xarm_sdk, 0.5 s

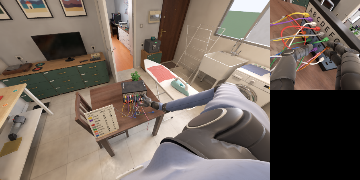R 720 -492 875, 89 18 -41, 38 -80 47, 38, tips 0 -18 177, 15 47 178, -15 39 176. Base. Camera 121 -54 1738, 61 -39 -69, -54 -84 0
arm.set_servo_cartesian([720.5, -491.7, 874.8, 131.6, -51.5, 66.9])
arm.set_gripper_position(215)
arm.move_thumb(0.0, -18.0, 176.6)
arm.move_index(15.2, 47.2, 178.2)
arm.move_middle(-15.2, 38.7, 175.7)
base.move(0.0, 0.0, 0.0)

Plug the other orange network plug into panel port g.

arm.set_servo_cartesian([728.8, -492.1, 874.3, 131.8, -51.5, 67.7])
arm.set_gripper_position(265)
arm.move_thumb(0.0, -18.2, 177.2)
arm.move_index(15.2, 46.9, 178.1)
arm.move_middle(-15.2, 57.7, 176.7)
base.move(0.1, -0.1, 0.0)
